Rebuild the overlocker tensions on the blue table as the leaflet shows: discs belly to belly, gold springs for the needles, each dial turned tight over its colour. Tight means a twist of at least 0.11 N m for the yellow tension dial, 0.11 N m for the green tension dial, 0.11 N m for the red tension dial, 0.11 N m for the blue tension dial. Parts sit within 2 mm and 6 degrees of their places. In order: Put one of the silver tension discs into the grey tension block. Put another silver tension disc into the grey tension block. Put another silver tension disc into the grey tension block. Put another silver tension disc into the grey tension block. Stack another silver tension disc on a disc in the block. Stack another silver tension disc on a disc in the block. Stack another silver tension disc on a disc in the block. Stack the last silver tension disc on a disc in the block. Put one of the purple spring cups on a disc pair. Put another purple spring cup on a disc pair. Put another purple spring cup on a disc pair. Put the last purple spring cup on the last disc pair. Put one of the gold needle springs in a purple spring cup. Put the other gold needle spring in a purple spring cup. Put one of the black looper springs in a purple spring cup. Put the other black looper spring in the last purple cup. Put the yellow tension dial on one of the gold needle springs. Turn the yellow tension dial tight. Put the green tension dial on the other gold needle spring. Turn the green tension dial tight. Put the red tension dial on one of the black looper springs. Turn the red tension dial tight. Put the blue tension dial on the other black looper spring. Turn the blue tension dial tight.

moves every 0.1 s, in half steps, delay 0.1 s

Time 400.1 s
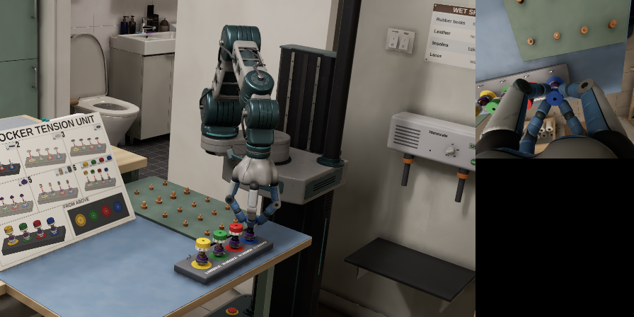C518 R520653632500600499596500472027t500477657i523500658m500523657r477500658e506557696

R500500500500612500500
R500498500500614500500
R500500500501614498500
R500498500501612498500
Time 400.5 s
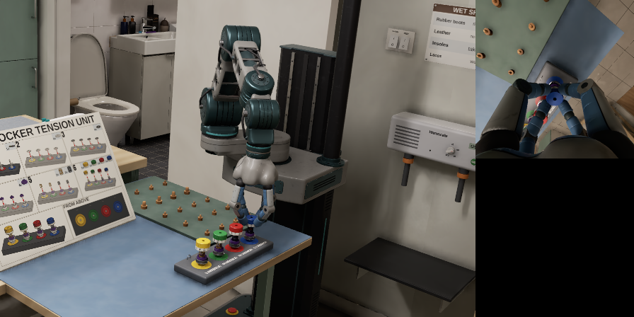C518 R520653632500600500545500411027t500477657i523500658m500523657r477500658e506557696

R500498500500612500500
R500500500500612500500
R500498500500612500500e499504502
R500498500500612500500
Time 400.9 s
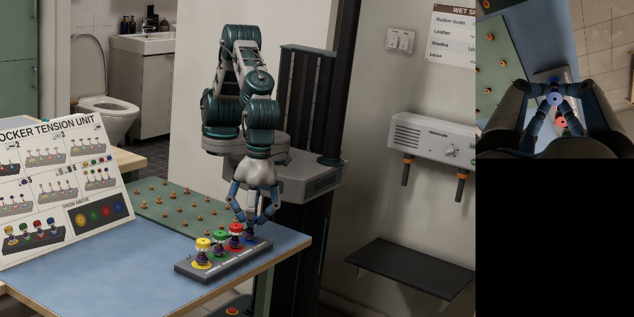C518 R520653632500600500467500406027t500477657i523500658m500523657r477500658e506557696

R499498502500614500500
R499500502500614500500
R499498502500612500500
R499498502500612500500
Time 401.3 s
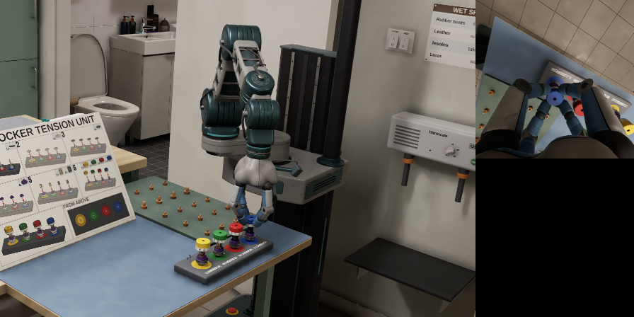C518 R520653632500600500408500460027t500477657i523500658m500523657r477500658e506557695

R500498500500614500500
R500498500500614500500
R499498502500612500500
R499498502500612500500e498502503
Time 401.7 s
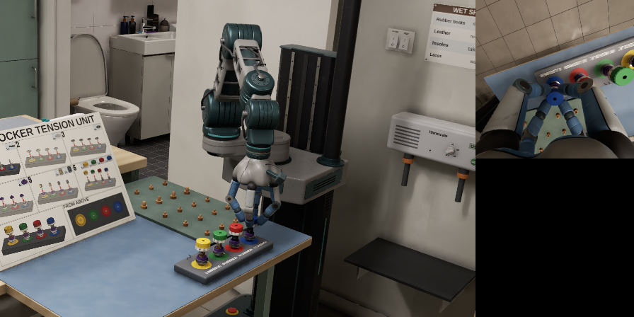C518 R520653632500600500408500539027t500477657i523500658m500523657r477500658e506556695

R500498500500602500500
R499498502500582500500
R500498500500554500500
R500498500500526500500
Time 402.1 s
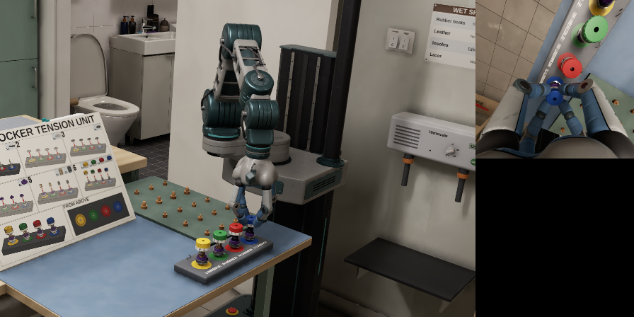C518 R520653632500600500452500588027t500477657i523500658m500523657r477500658e506556695

hold
Ri491499496m499492496r510499496
Ri491499496m499492496r510499496
Ri491499496m499492496r510499496
Ri491499496r510499496
Ri491499496m499492497r510499496
Ri491499496m499492497r510499496
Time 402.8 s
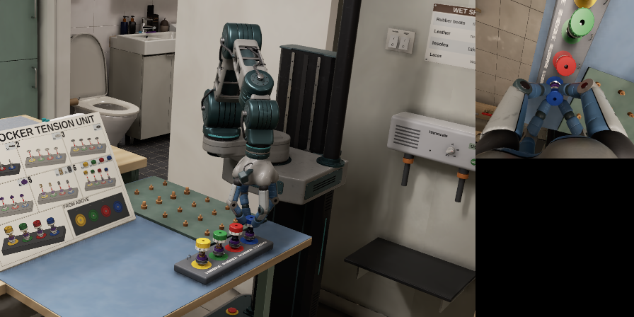C518 R520653632501600500458500591027t500477657i523500657m500523657r477500658e506556695

R500496500i491499496m499492497r510499496
Ri491499496m499492497r510499496
Ri491499496r510499496
Ri491499495m499492496r510499495
Rt500505498i493499497m499494497r508499497
Rt500502499i498500499m500498499r503500499
Rt500499500i501500500m500501500r499500500
Rt500497500i503500500m500503500r497500500
Rt500495500i505500500m500505500r495500500
hold
Rm500502500
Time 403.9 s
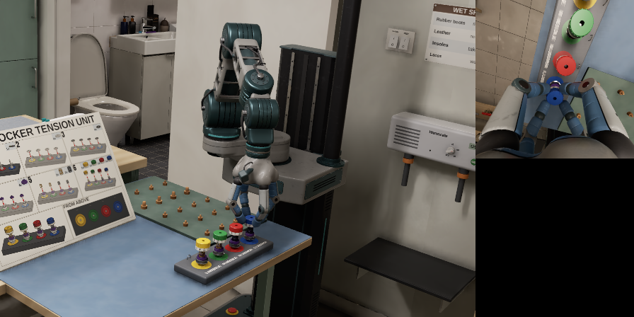C518 R520653632501600500458500591035t500473658i527500658m500527657r473500658e506556695

hold
R499500502500496500500
R499500502500474500500r500500499
R500500500500448500500
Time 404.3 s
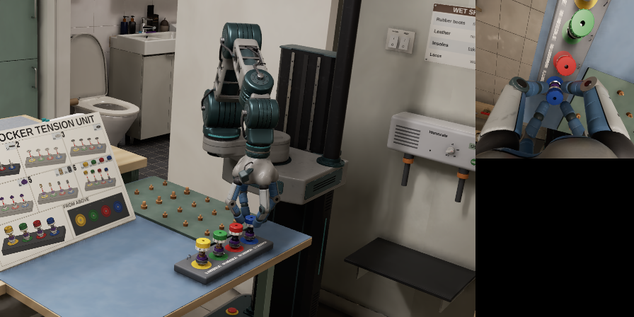C518 R520653632501600500451500587038t500472658i529500658m500528657r471500658e506556695

R500500500500420500500
R500500500500400500500
R500500500500390500500
R500500500500388500500
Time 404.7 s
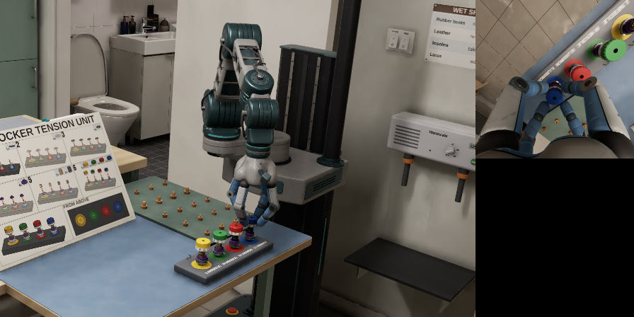C518 R520653632500600500408500538038t500472658i529500658m500528657r472500657e506556695

R500500500500388500500
R500500500498388499500e495506506
R500500500498386499500
R499500502500386500500
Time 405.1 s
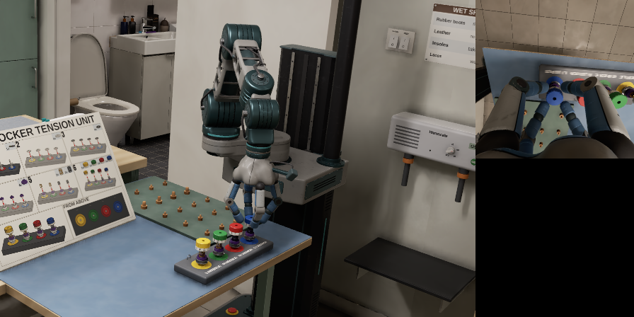C518 R520653632501600500409500459038t500472658i529500658m500528657r472500657e506557696

R500500500500388500500
R500500500500388500500
R499498502500388500500
R500500500500388500500
